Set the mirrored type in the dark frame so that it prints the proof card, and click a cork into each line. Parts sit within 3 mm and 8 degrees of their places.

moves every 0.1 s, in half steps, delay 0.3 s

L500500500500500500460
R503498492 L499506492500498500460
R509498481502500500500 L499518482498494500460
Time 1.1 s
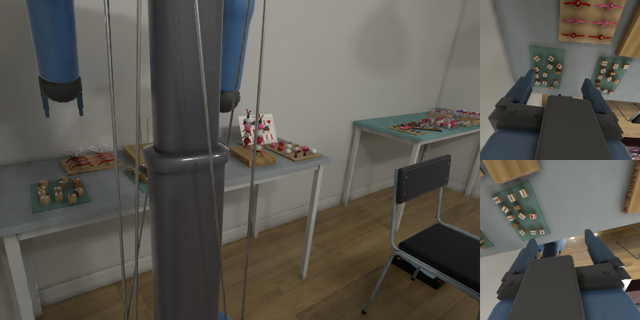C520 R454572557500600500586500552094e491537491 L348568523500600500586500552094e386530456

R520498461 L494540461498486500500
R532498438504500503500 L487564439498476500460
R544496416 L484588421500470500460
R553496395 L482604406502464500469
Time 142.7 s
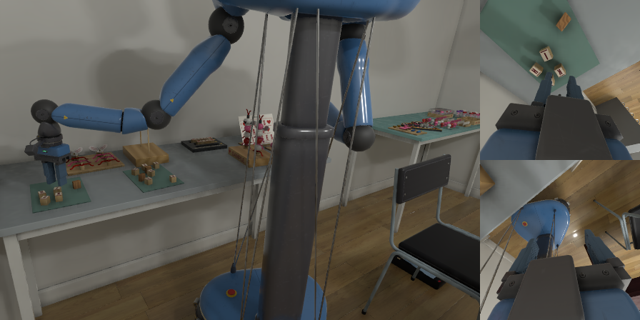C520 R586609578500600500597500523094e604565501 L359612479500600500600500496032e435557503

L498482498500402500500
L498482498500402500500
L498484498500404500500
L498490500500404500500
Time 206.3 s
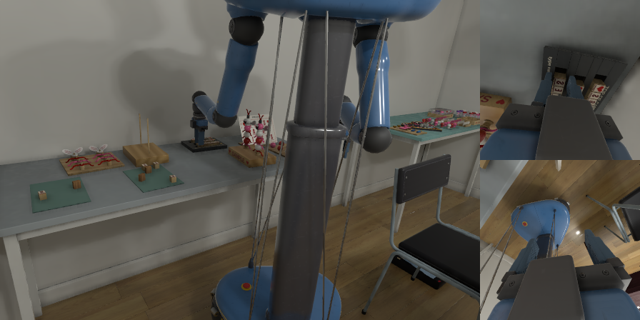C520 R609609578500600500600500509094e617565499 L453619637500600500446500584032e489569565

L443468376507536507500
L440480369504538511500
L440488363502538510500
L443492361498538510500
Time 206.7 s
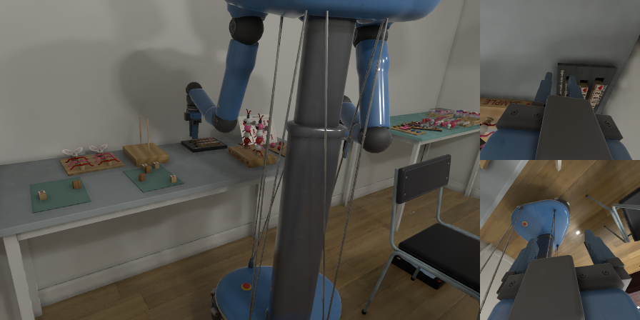C520 R609609578500600500600500509094e617565499 L445608618498600504463496593032e491573551

L445492362494538509500
L443492359493538509500
L443492361493538509500
L443496361491538507500
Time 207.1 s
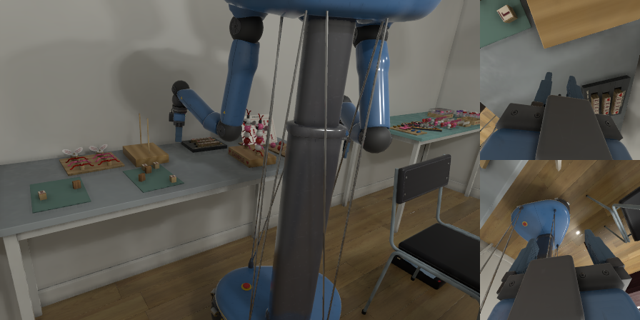C520 R609609577500600500600500509094e617565499 L432605588492599507492493599032e497576538

L444504364490536502500
L448514366488534498500
L457524384489530492500
L468534406492526489500
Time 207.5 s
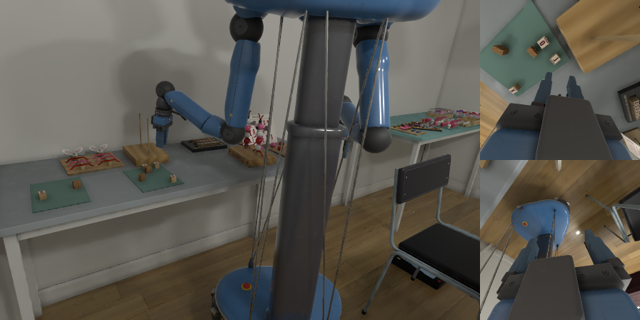C520 R609609577500600500600500509094e617565499 L420603557488599505521498598032e497576535

L479540430496520489500
L487542451498514490500
L496536473497508493500
L500526488
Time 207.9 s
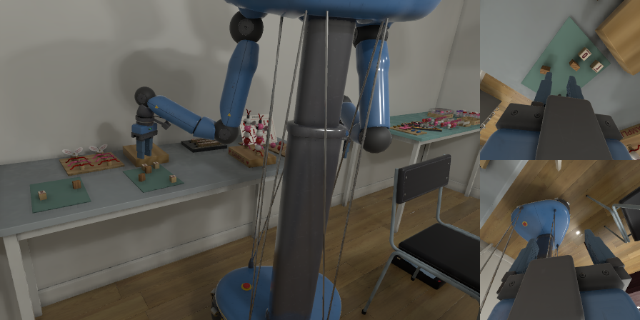C520 R609609577500600500600500509094e617565499 L411609533495600501542501591032e490575532

L501514496
L500504500500500500500
hold
hold
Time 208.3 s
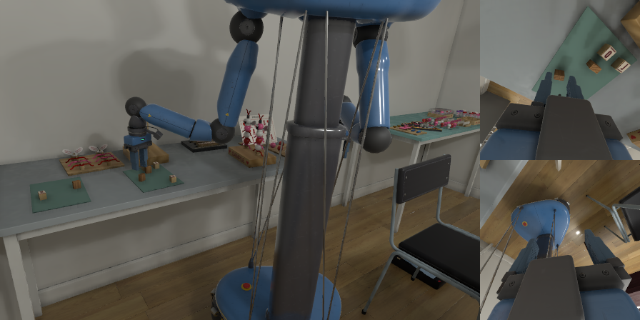C520 R609609577500600500600500509094e617565499 L410616528500600500546500589032e489575532

hold
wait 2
L500516500500496500500
L500532500500494500500
L500536500
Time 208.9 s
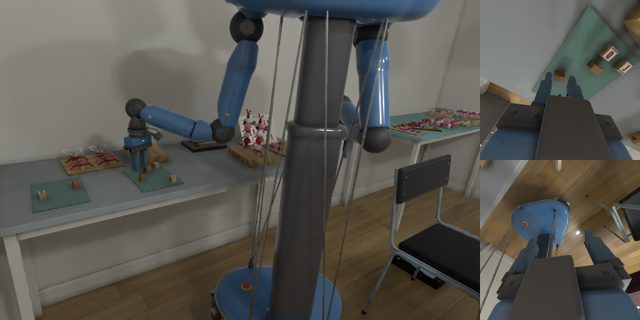C520 R609609577500600500600500509094e617565499 L410617528500600500546500589032e489575532

L500530500
L500516500
hold
hold
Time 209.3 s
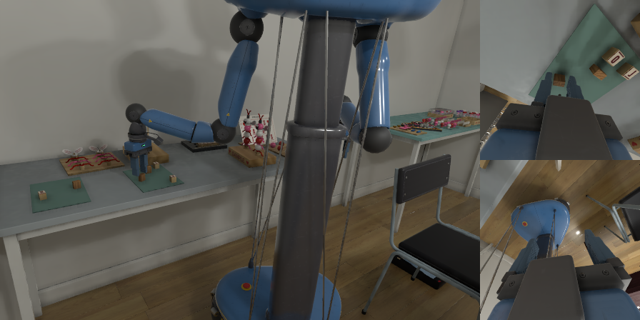C520 R609609577500600500600500509094e617565499 L410623528500600500544500590032e490575532

L500500500500500500482
hold
hold
hold
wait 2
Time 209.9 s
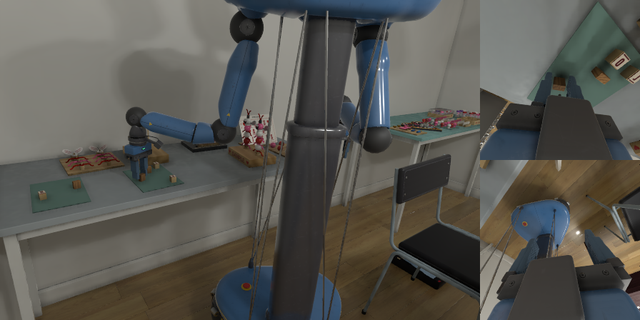C520 R609609577500600500600500509094e617565499 L410624528500600500544500590032e490575532

L500496500
L500484500
L501468504
L507450517500494502500
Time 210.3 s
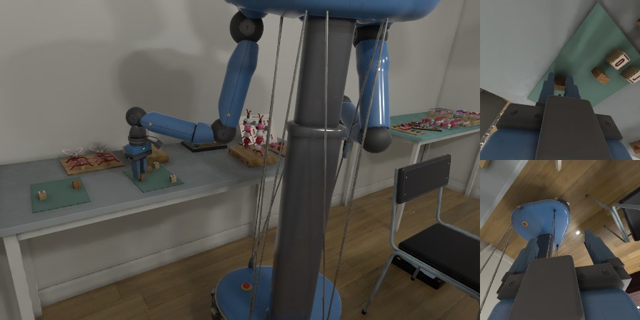C520 R609609578500600500600500509094e617565499 L410624528500600500544500590023e490575532

L514438537499488504500
L525440573503480509500
L534450607504472511500
L541462626507466509500
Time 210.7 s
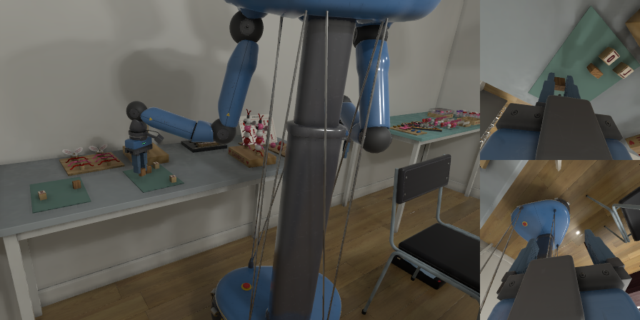C520 R609609577500600500600500509094e617565499 L411616531498600500541501591023e491575533

L544474634509464507500
L547484639512462504500
L551492642512462498500
L551494642511462496500
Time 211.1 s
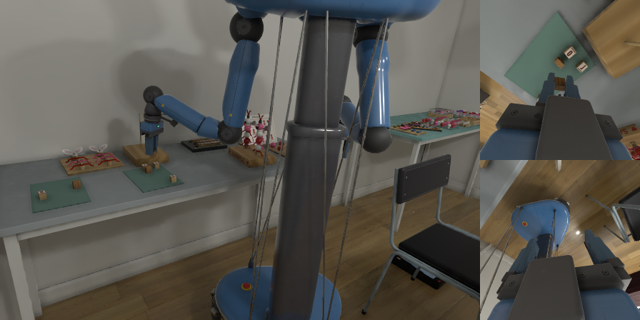C520 R609609578500600500600500509094e617565499 L419605555490600502519500598023e497576535

L551494642511462494500
L551494642509462493500
L551496640507462493500
L552504634502462490500
